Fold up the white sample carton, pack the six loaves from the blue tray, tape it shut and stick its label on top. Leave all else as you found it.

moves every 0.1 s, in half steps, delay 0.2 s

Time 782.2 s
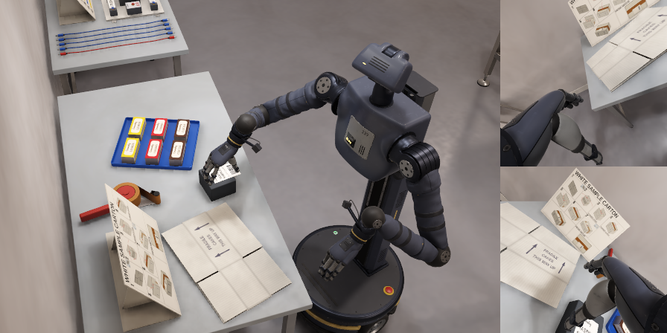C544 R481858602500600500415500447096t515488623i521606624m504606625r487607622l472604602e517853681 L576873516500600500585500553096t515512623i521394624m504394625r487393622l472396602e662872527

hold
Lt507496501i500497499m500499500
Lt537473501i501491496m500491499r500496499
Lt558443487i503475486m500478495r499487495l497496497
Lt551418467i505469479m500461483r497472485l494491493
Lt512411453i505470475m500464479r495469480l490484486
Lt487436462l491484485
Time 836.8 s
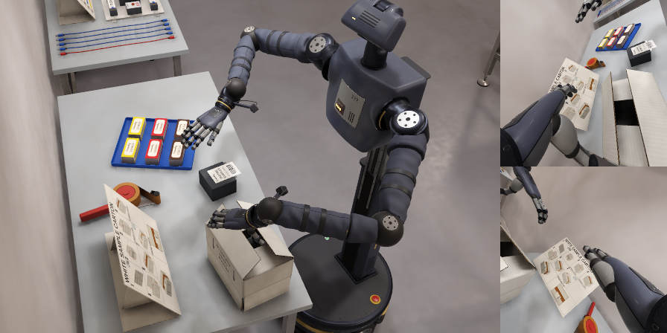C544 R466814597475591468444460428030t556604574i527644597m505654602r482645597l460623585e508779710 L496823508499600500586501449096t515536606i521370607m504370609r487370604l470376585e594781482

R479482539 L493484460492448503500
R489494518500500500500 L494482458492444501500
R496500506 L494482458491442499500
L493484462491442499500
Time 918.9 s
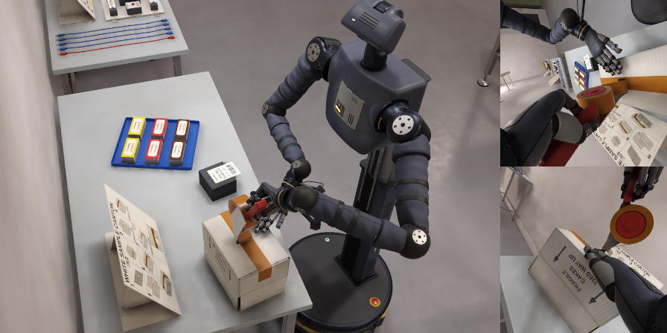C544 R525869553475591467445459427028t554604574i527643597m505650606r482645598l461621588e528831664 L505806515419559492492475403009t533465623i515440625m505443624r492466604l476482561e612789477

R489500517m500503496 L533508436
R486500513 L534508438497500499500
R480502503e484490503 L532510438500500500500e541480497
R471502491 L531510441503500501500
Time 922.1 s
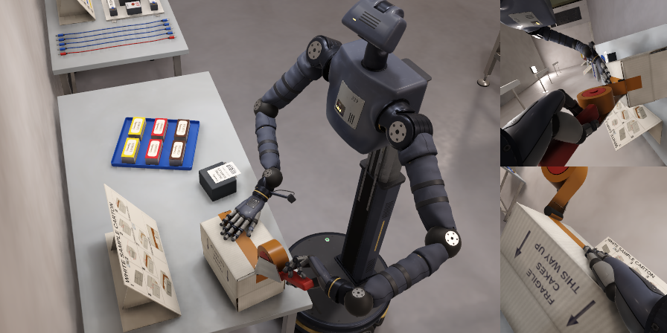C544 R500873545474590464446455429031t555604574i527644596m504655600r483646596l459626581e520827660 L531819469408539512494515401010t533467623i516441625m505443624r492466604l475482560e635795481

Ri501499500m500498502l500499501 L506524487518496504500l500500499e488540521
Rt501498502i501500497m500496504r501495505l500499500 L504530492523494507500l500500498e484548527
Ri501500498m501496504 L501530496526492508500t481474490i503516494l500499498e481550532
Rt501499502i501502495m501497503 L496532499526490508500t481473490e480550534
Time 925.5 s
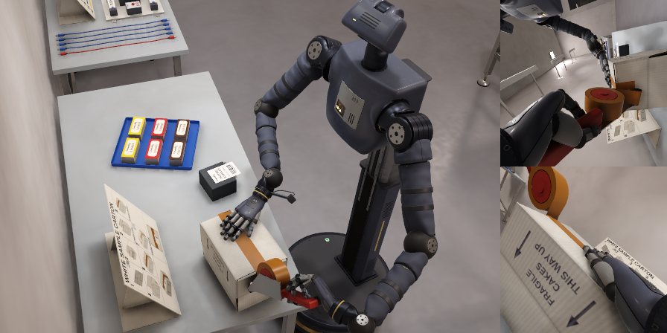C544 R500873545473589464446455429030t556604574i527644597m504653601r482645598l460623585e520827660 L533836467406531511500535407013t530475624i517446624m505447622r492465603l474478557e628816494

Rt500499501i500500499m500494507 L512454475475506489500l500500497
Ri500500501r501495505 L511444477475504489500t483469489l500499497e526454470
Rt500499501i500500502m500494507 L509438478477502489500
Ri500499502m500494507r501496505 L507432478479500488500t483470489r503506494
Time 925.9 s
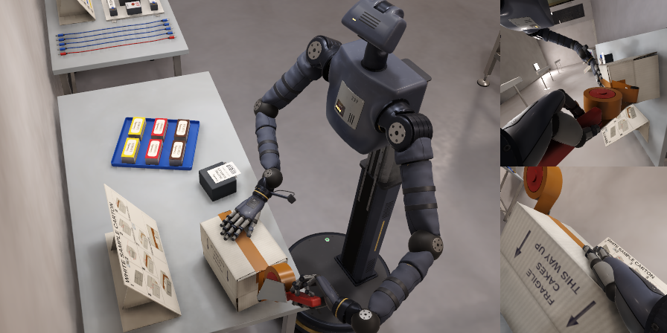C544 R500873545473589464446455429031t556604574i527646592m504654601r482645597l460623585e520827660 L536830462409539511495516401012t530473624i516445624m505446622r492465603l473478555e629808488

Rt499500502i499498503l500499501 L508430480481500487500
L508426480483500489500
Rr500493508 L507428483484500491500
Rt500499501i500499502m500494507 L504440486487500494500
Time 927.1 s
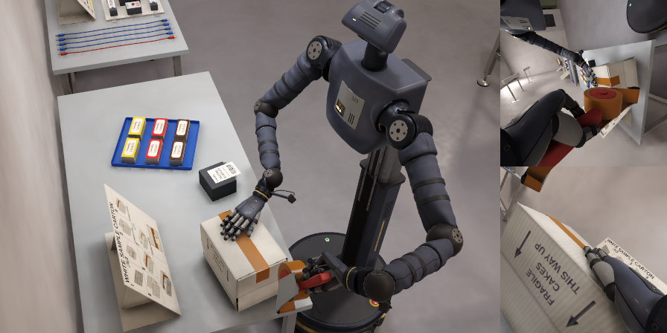C544 R500873545473589464446455429030t554604575i526644596m504654602r482645598l460623585e520827660 L540802454416555498495488401012t530473624i516445624m505446622r492464603l473477553e634790479

R506502513r501495505 L497476499
R512476521509500495500t502499501r501495505e478480516 L494458500501496497500e499478492
R518442534507498496500t501500500m499494506e468472530 L488442502501492496500
R520416546t499501499i500500499m499498501r500499501e467468541 L477440506504486492500
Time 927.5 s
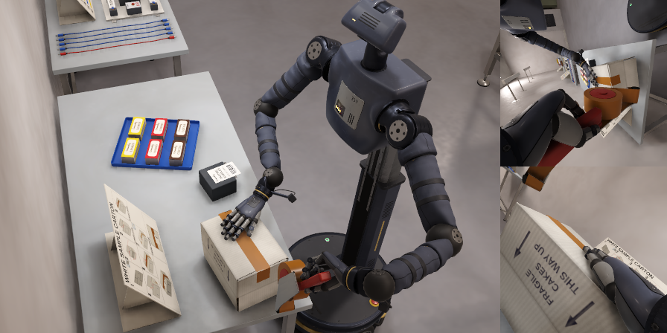C544 R501872546473590465446456428030t556603575i527643597m505653603r483644599l460622585e520827661 L540800454416555498495489401012t530473624i516445624m505446622r492464603l473477553e634790478

R521408556i500501498m500504495r499504496e472466548 L461456509507476485500
R510414556m500506494r499505495 L446474508510466480500
R495432548t501500500 L436486505511460477500
R477452539m500502498 L429492501516458478500
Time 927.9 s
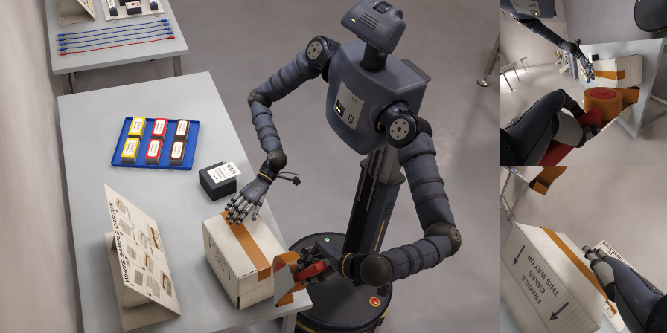C544 R504860553475591467446458427026t556603575i527642598m504648608r483640602l460622586e514821669 L536791454420559492502490401012t530473624i516445624m505446622r492464603l473477553e630785476

R465466533 L423494499518458479500
R455474534 L425496496518458479500
R447472541t499501500 L428498495521456480500
R439468550e478442554 L434500493521456482500
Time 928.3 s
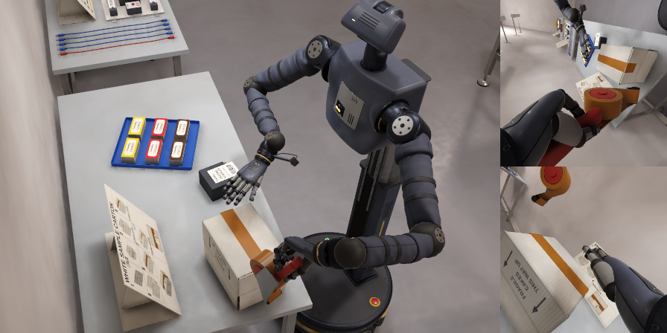C544 R502846563475591467446459427030t557603575i527643597m504653602r483645598l460622586e510814678 L523789454436573478529496404012t530473624i516445624m505446622r492464603l473477553e617784475

R433464559 L438502492524456483500
R430464562t496501500 L444506491525456485500
R433464565t495502500 L449510492526458489500
R437464568t495502500 L458512493527458491500
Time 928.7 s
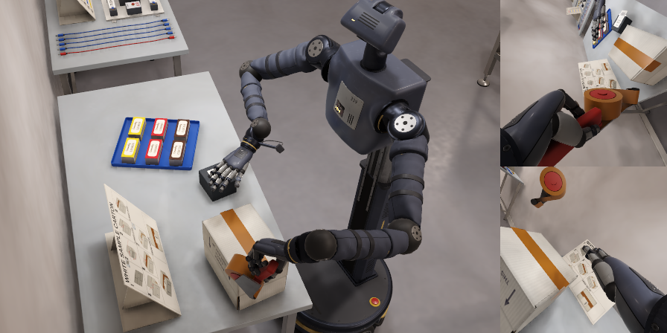C544 R490840572475591467446459427030t557603574i527643597m504654602r483645598l460622586e506802689 L509790452456586472558503418013t530473624i516445624m505446622r492464603l473477553e602781476

R439462569t501500500 L467514496529456492500
R444464570 L475516500530456496500
R447466569t501500500 L480518503529458499500
R452470565t501499500 L484520510529458499500
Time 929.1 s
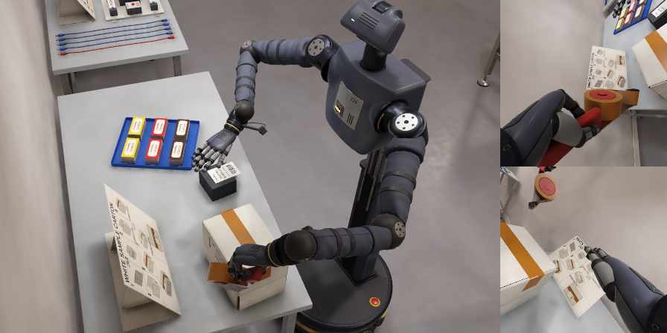C544 R476833586476591467446459427028t553605574i527643597m504654602r483645598l460622586e507789702 L499793451473594478581510442013t530473624i516445625m505446622r492464603l473477553e593779478

R462476555t501499500 L489522517528456503500
R470480548t501500500 L498524524529456505500
R476482542 L504526530530458507500
R481484536 L506528536529458509500e549536500
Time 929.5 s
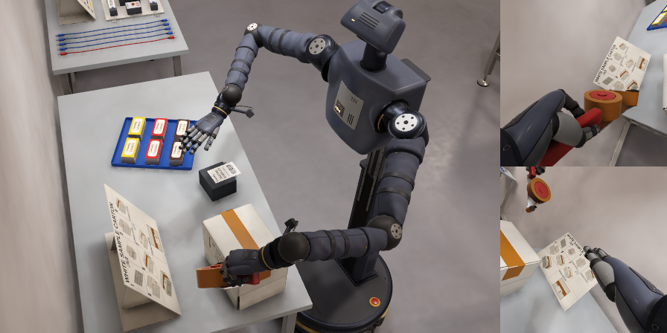C544 R464825601475591467446459427029t555604574i527643597m504654602r483645598l460622586e511777711 L494798453480598493596518477013t530473624i516445625m505446622r492465603l473477553e593783479

R484488529 L508530544527456512500
R489492518 L512530553528456514500
R495496510 L514534565527458516500
L514536573525458519500
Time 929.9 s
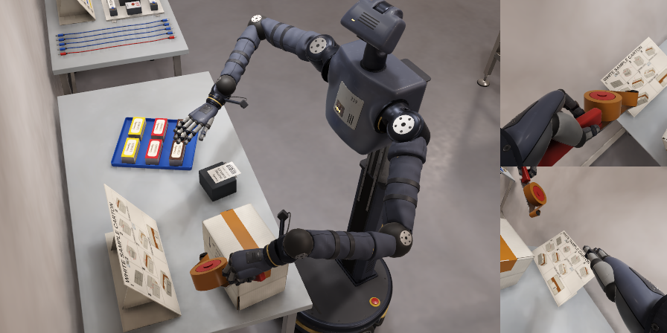C544 R459822609476591467446459427029t556604574i527643597m504654602r483645598l460622586e514772716 L495805461475597505596524512013t530473624i516445625m505446622r492465603l473477553e602791479

L513538580524458521500
L511538587522458522500
R501500502 L509540594521458525500
L508540599517458526500
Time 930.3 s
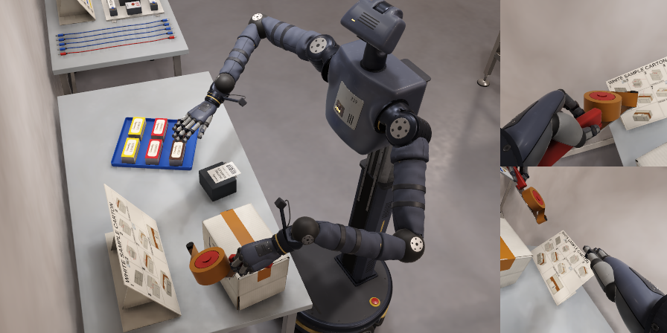C544 R458822610476591467446459427029t556604574i527643597m504654602r483645598l460622586e514771716 L497813476460591512584530546013t530473624i516445625m505446622r492465602l473477553e613802483

L505542602515456526500
L504542600513456527500
L502542594511460526500
L502536580508466523500
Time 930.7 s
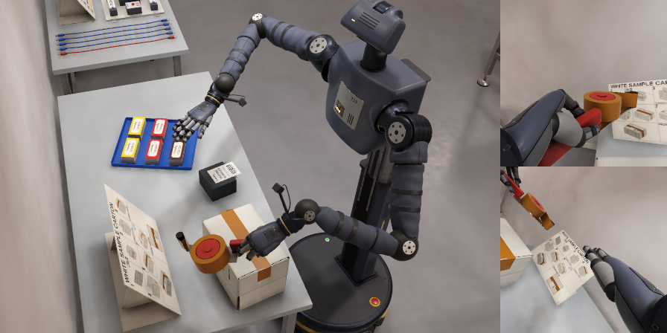C544 R458822610476591467446459427029t556604574i527643597m504654602r483645598l460622586e514771716 L498822496442581508559535572013t529473624i516445625m505446622r492465602l473477553e615822500

L499526559504476518500
L499514534502486512500
L501506515
L503500501499498503500
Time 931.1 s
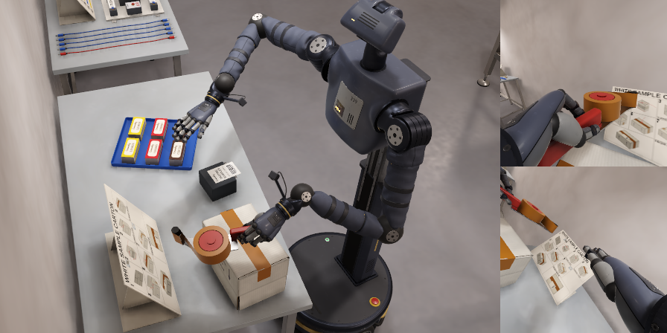C544 R458822610476591467446459427029t556604574i527643597m504654602r483645598l460622586e514771716 L498829512430571497534538586013t530473624i516445625m505446622r492465602l473477553e614837527

L502498499
hold
hold
hold
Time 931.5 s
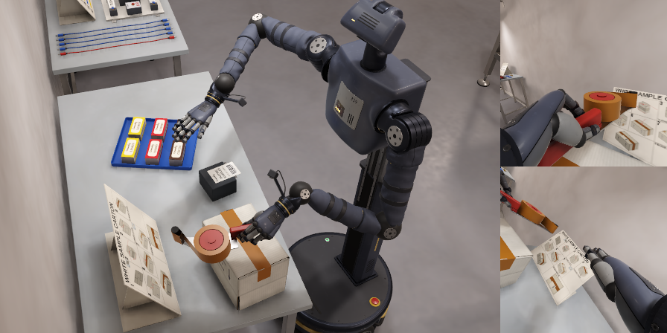C544 R458822610476591467446459427029t556604574i527643597m504654602r483645598l460622586e514771716 L498830513429570495531538587013t530473624i516445625m505446622r492465602l473477553e614838530

hold
L503498503
L504498505
hold
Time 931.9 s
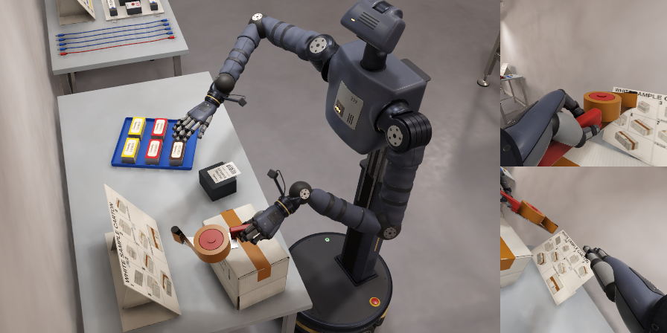C544 R458822610476591467446459427029t556604574i527643597m504654602r483645598l460622586e514771716 L498830513429570495531538587013t530473624i516445625m505446622r492465602l473477553e614838530

L501496502
hold
hold
B500500497
B500500488
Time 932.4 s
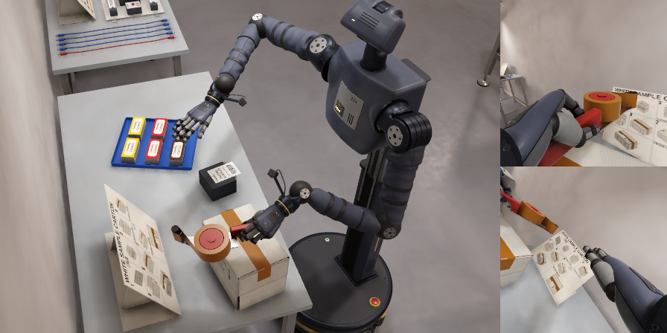C544 R458822610476591467446459427029t556604574i527643597m504654602r483645598l460622586e514771716 L498830514429570495531538587013t530473624i516445625m505446622r492465602l473477553e614839531

B500500475
L501496504 B500500461
R500500506 L500496506 B500500450
B500500440
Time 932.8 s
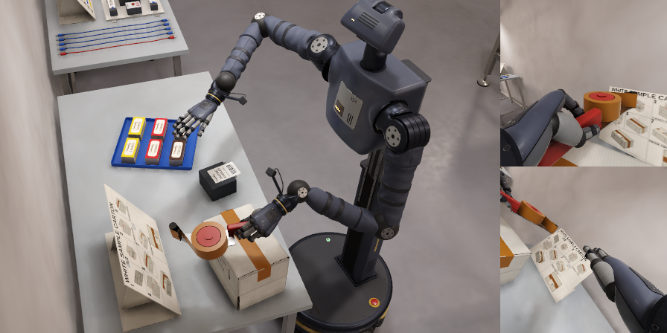C544 R458822615474591468443459428029t556604574i527643597m504654602r483645598l460622586e518771719 L495830517428570497534538586013t530473624i516445625m505446622r492465602l473477553e611839531

B500500432
R503498501 L501496502 B500500426
R503498501 B500500424
B499500423
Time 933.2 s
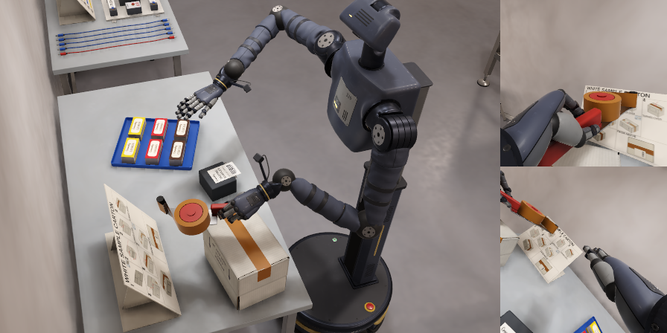C544 R461822641469591473432459439029t556604574i527643597m504654602r483645598l460622586e537771733 L480830539429570509548538579013t530473624i516445625m505446622r492465602l473477553e597839532

B499500425
B499500428
L504496499499500504500 B500500435
B500500443
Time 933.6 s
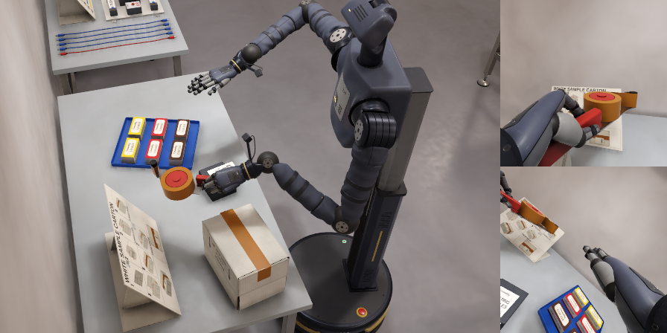C544 R471822674464591480420459456029t556604574i527643597m504654602r483645598l460622586e567771746 L467830570433570525564538567013t530473624i516445625m505446622r492465602l473477553e579839536

B500500454
L501498496 B499500466
B499500479
R501498496
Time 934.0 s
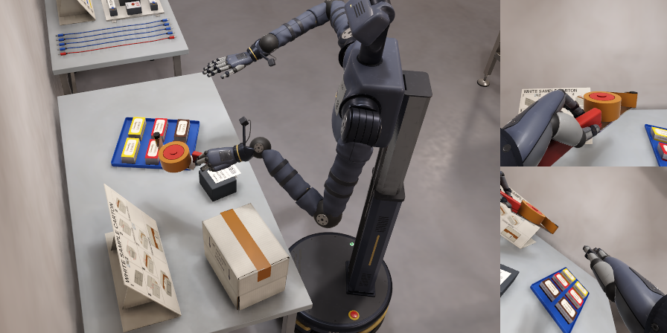C544 R484822696461591487414459471029t556604574i527643597m504654602r483645598l460622586e590771751 L462830595438569536575539554013t530473624i516445625m505446622r492465602l473477553e567839542

L502496495
R499500496
hold
hold
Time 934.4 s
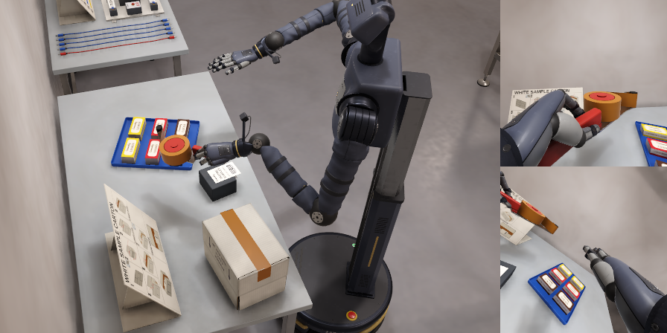C544 R488821701461591488413459474029t556604574i527643597m504654602r483645598l460622586e596771752 L461830600439569539577539551013t530473624i516445625m505446622r492465602l473477553e565839544

hold
L502512499
L502534499
L502564499
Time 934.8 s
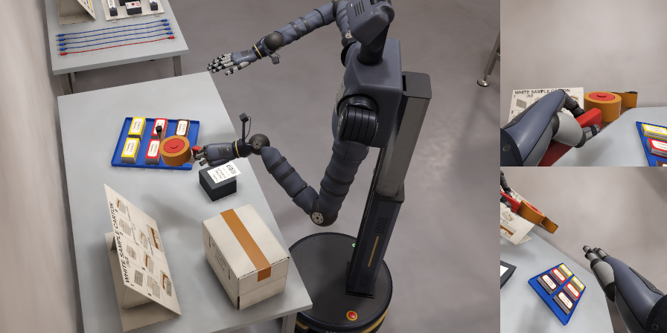C544 R487822700461591488413459474029t556604574i527643597m504654602r483645598l460622586e595771752 L461830600439569538577539552013t530473624i516445625m505446622r492465602l473477553e565839543

L502586499e532506500
L502602499e530504502
L502606499e529504509
L504608499501500502500e516502505
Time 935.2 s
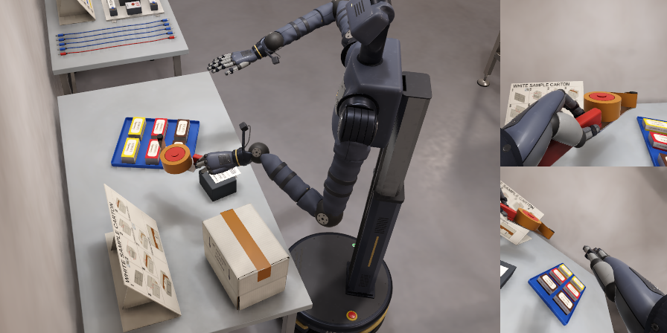C544 R487822700461591488413459474029t556604574i527643597m504654602r483645598l460622586e595771752 L461840600439569538576539552013t530473624i516445625m505446622r492465602l473477553e570840543

L504608499e503502501
L502602499e498502507
L502592499e487500505
L502582499e484498508
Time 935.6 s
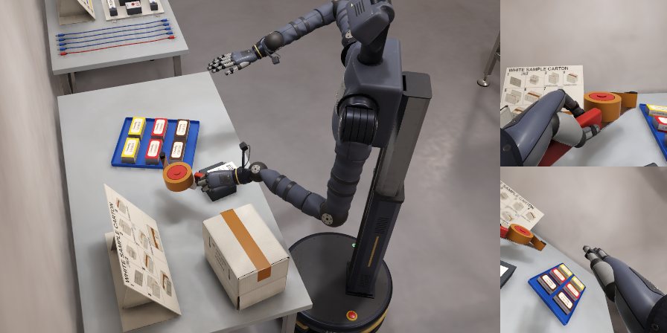C544 R487822700461591488413459474029t556604574i527643597m504654602r483645598l460622586e595771752 L462866600439569538576539552013t530473624i516445625m505446622r492465602l473477553e573840544

L501574497e486500515
L502566499e488502521
L502558499e486502520
L501550497e486500515
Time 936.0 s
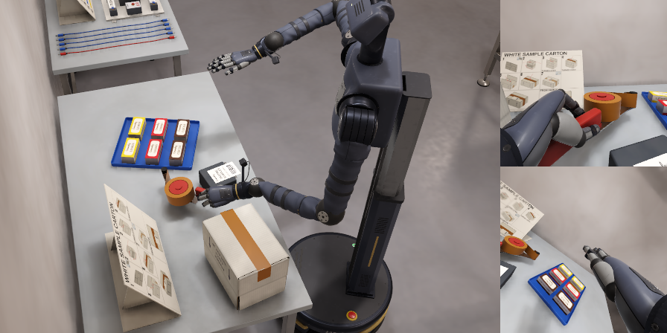C544 R487822700461591488413459474029t556604574i527643597m504654602r483645598l460622586e595771752 L461885600439569538576539551013t530473624i516445625m505446622r492465602l473477553e571840546

L502538499e486500513
L501526497e488500508
L503518497e491500505
L501514497500498500500e493500504
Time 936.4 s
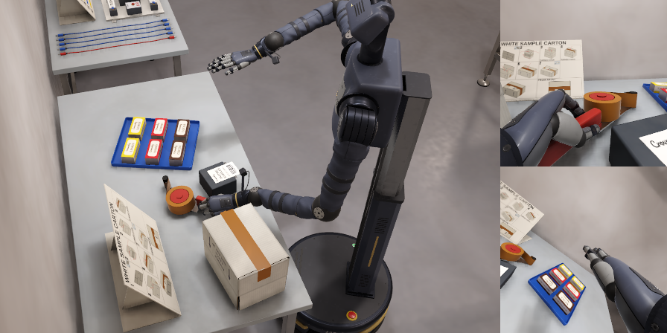C544 R487822700461591488413459474029t556604574i527643597m504654602r483645598l460622586e595771752 L461897600439569539576539551012t530473624i516445625m505446622r492465602l473477553e568840550

L502510499
hold
hold
hold
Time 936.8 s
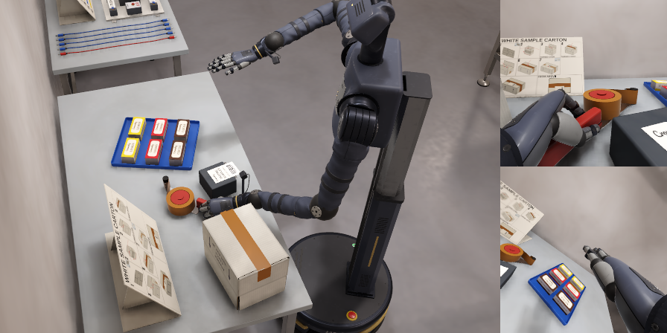C544 R487822700461591488413459474029t556604574i527643597m504654602r483645598l460622586e595771752 L462900599438569539576539552012t530473624i516445625m505446623r492465603l473477553e566840551

L500502500499500498500t495486497i501507498m500501500r502503497
Lt500501500i500501500m500501500r500501500
L500500500499500498500t500502500i500498500m500499500r499499500l499499501
L500500500t498503500i499497500m500497500r499497501l499499502
Lt498503500i499495500m500496500r499496501l499499503
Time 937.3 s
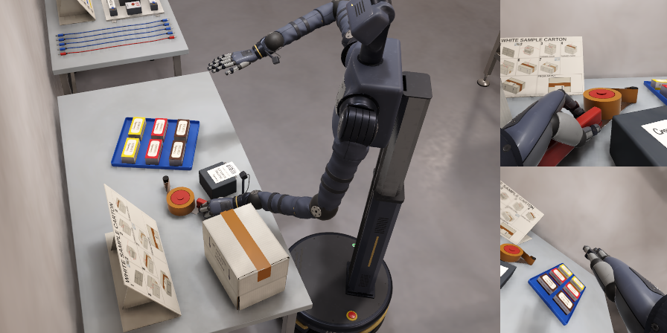C544 R487822700461591488413459474029t556604574i527643597m504654602r483645598l460622586e595771752 L462900599439569538576539552013t531473624i516444625m505446623r492465603l473477553e566840551

Lt494506500i499488500m500490501r497489506l503497519
Lt489513500i501483500m500484502r494469514l506477545
Lt489512500i503483501m500480502r495470514l504454550
Lt490509500i502484500m500485501r499477509l498448535
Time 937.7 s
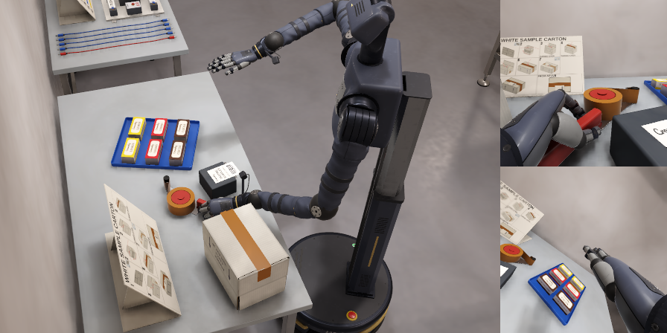C544 R487822700461591488413459474029t556604574i527643597m504654602r483645598l460622586e595771752 L462900599439569538576539552023t529478624i516440625m505441623r490460605l474476559e566840551

Lt494503500m500491500r501483504l495466513
Li503495500l496482501
Lt497500500m499498500r501492501l498492500
Lt496500500l498493499
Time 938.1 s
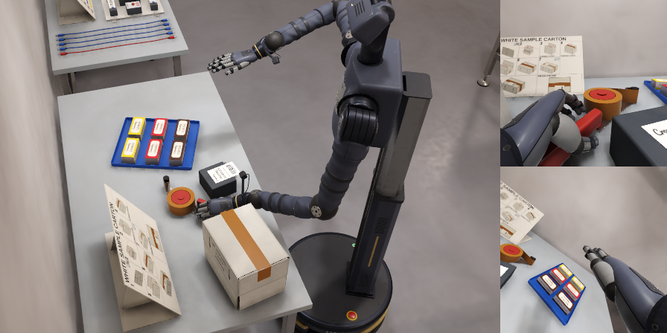C544 R487822700461591488413459474029t556604574i527643597m504654602r483645598l460622586e595771752 L462900600439569538576538552054t518489624i518420625m505420625r486426620l476427610e566840551

hold
Lt496500500r501499500l499497500
Lt496500500
Lt495500500
hold
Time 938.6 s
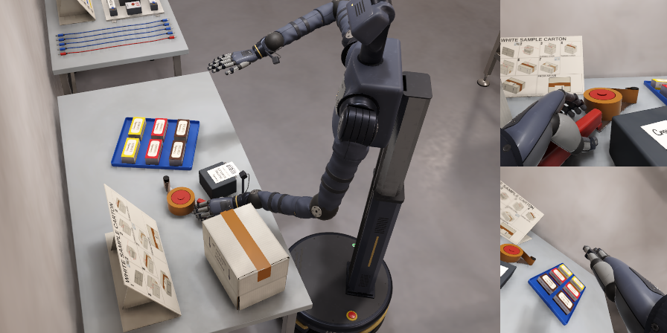C544 R487822700461591488413459474029t556604574i527643597m504654602r483645598l460622586e595771752 L462900600439569538576538552055t517489625i521419625m504418625r488418621l473416609e566840551

hold
Lt495501499
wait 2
L501496497t495502500
L506490494
L512478492t497502500
L515468489
L517464488501496497500t501500500
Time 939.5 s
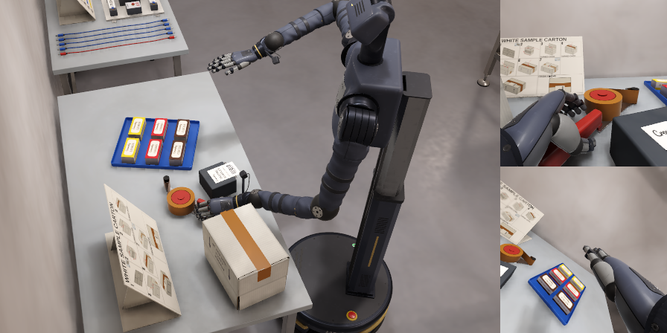C544 R487822700461591488413459474029t556604574i527643597m504654602r483645598l460622586e595771752 L462899599439570538576538552055t513489624i521419625m504418625r488418621l473416609e567840550

L516462490504490494500t502499500e521500480
L513462495511482490500t503499500e510498486
L512464498515474482500t503498500e502498495
L511464501518468477500e490498501
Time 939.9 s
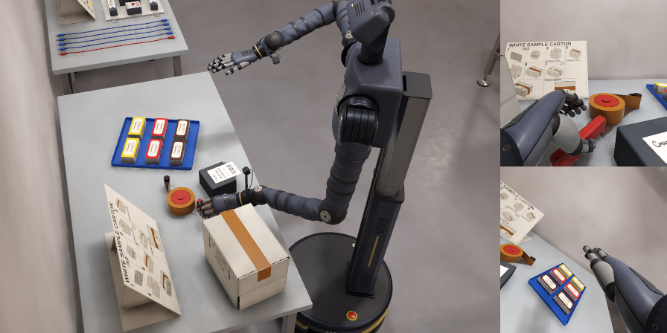C544 R487822700461591488413459474029t556604574i527643597m504654602r483645598l460622586e595771752 L466892597439570537575536555057t512491624i521419625m504418625r488418621l473416609e573841546

L509464501519464476500e478498503
L509468501519464476500e472498503
L509470501519468476500e476498510
L506476500515476482500e483498512
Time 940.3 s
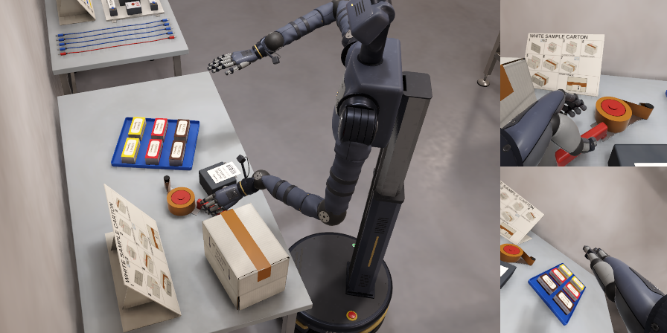C544 R487822700461591488413459474029t556604574i527643597m504654602r483645598l460622586e595771752 L468885596442574534567520572055t515489624i521419625m504418625r488418621l473416609e571840546

L504484501509484489500e486498509
L502492499502492495500
hold
hold
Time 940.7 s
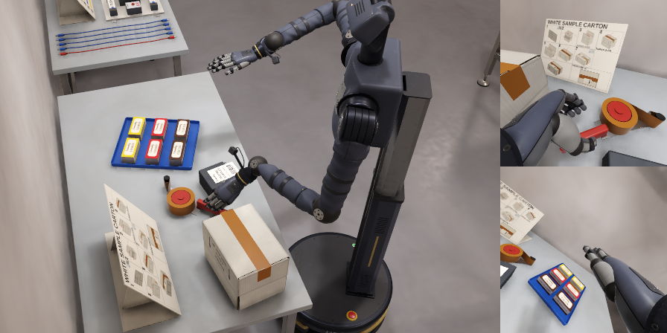C544 R487822700461591488413459474029t556604574i527643597m504654602r483645598l460622586e595771752 L470880596446579531551501586055t515489624i521419625m504418625r488418621l473416609e567840548

hold
L498484501498500494500e481496494
L498466501494500487500e461490490
L496438501488500477500e448488503
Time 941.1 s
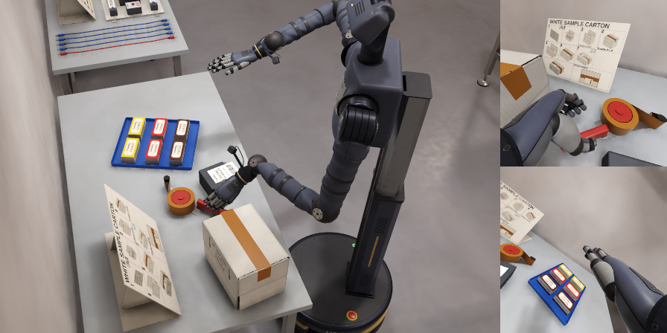C544 R487822700461591488413459474029t556604574i527643597m504654602r483645598l460622586e595771752 L470879596447579531550500586055t515489624i521419625m504418625r488418621l473416609e567840548

L496416501483500470500e443486519
L497400499488504472500e447486518
L499398492496508482500
L506410473511514496500e497496480
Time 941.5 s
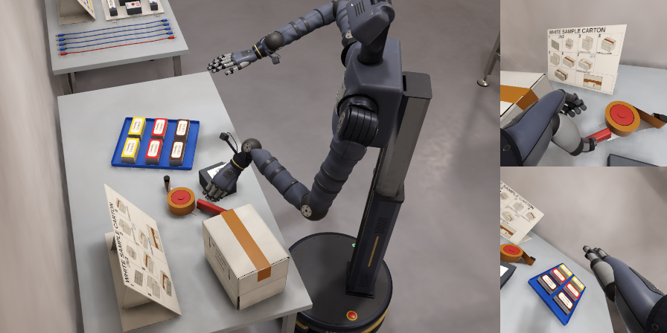C544 R487822700461591488413459474029t556604574i527643597m504654602r483645598l460622586e595771752 L470865596461589523550500587055t515489624i521419625m504418625r488418621l473416609e558838548

L510424456526518508500
L520444440537522515500
L523456431542524519500
L525456426544524519500
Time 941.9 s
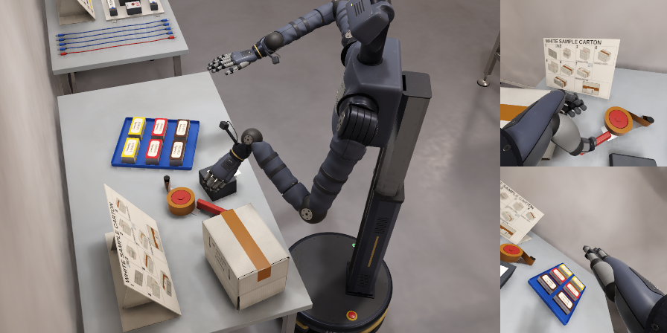C544 R487822701461591488413459474029t556604574i527643597m504654602r483645598l460622586e595771752 L471849592466588533558492581055t515489624i521419625m504418625r488418621l473416609e556836544

L527448425544524519500e586460380
L529438429546524516500e582442381
L529430431547524514500e575430390
L529430435546524512500e569424405
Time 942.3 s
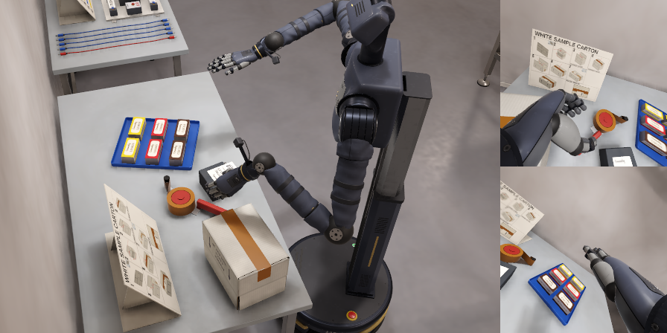C544 R487822700461591488413459474029t556604574i527643597m504654602r483645598l460622586e595771752 L476838578464567565573477564055t515489624i521419625m504418625r488418621l473416609e573832520

L529434442546524510500e561422418
L525442449545524508500e548428437
L519450456542522507500
L512464466535516503500
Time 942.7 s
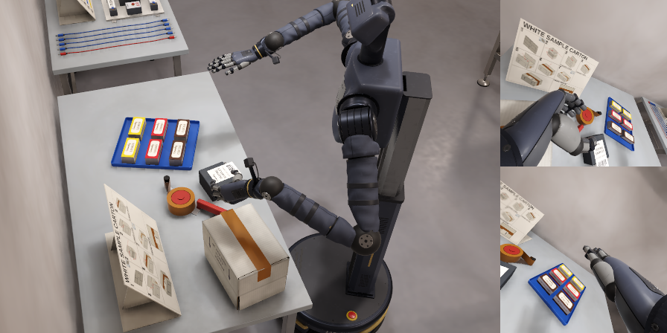C544 R487822700461591488413459474029t556604574i527643597m504654602r483645598l460622586e595771752 L484820564475535590586465537055t515489624i521419625m504418625r488418621l473416609e588816499

L508478480526510502500
L506488492515506501500e506506506
hold
hold
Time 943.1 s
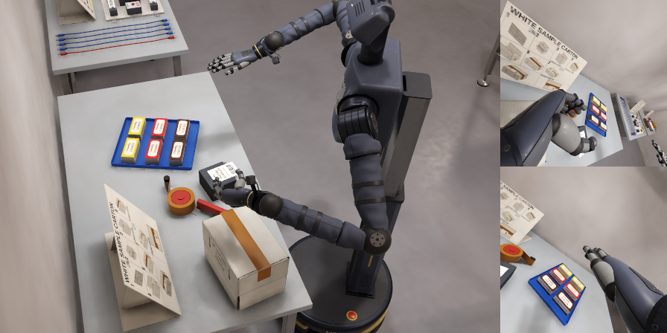C544 R487822700461591488413459474029t556604574i527643597m504654602r483645598l460622586e595771752 L487813558484514598590461520055t515489624i521419625m504418625r488418621l473416609e593810495

hold
hold
B500500496
B500500489
B500500478
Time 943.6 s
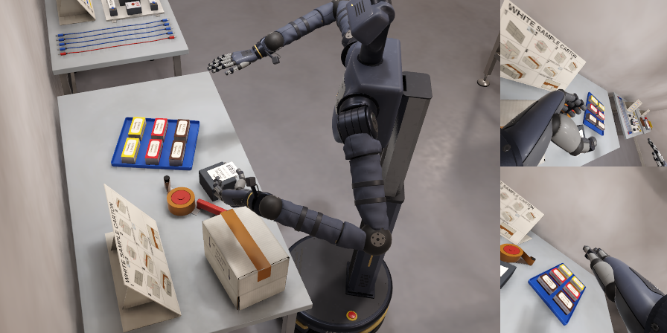C544 R487822700461591488413459474029t556604574i527643597m504654602r483645598l460622586e595771752 L487812558485513598590461519055t515489624i521419625m504418625r488418621l473416609e593810495

B500500468
R501500504 B500500458
L499500503 B500500449
L499500503500502500500 B500500441
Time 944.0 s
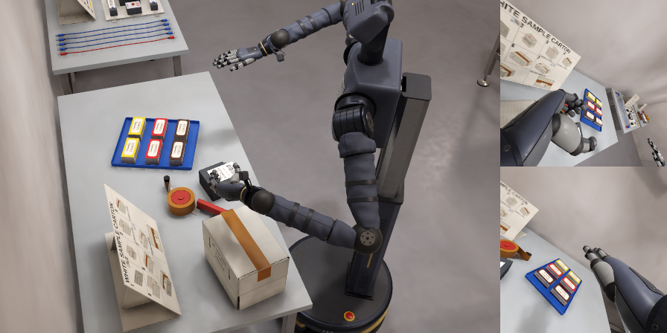C544 R494822709460591491411459480029t556604574i527643597m504654602r483645598l460622586e603771752 L483812567492513599591461512055t515489624i521419625m504418625r488418621l473416609e587810496

R503500501 B500500434
L501500502 B500500429
B500500424
B500500421
